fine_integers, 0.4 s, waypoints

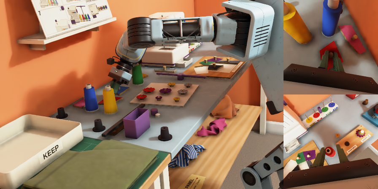R 559 -327 178, 65 0 -76, 0 -100 0, 36. L 528 538 28, 5 60 -80, 100 -7 0, 15. Base. Camera -744 1214 551, 78 -52 -35, -58 -81 -10
55911,-32675,17780,-29472,77,-10790,3642,52755,53751,2788,-19272,-17906,-6488,1539,0,0,0

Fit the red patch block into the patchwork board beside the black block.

55973,-32712,17835,-29434,-116,-10819,3642,52688,53538,3586,-19366,-17832,-6520,40,4,-15,1
